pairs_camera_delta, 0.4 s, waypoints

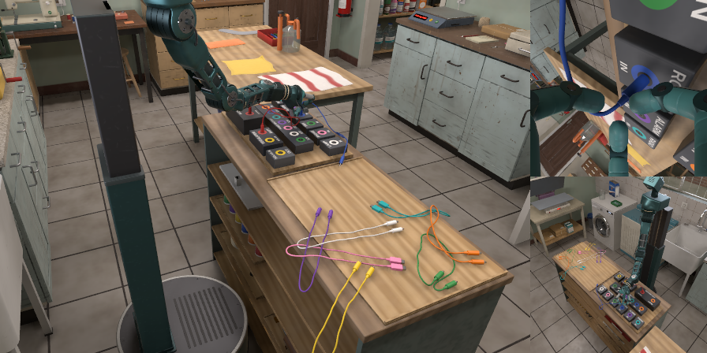R 155 -301 1832, 39 20 90, -91 22 35, 26, tips 0 -23 136, 17 10 136, -18 10 136. Base. Camera 1717, 1 -84 -54

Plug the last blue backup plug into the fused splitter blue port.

position x=-12 y=-36 z=-49 grip=-1 thumb thumb_x=+0 thumb_y=+3 thumb_z=+0 index index_x=+0 index_y=+0 index_z=+0 middle middle_x=+0 middle_y=-1 middle_z=+0
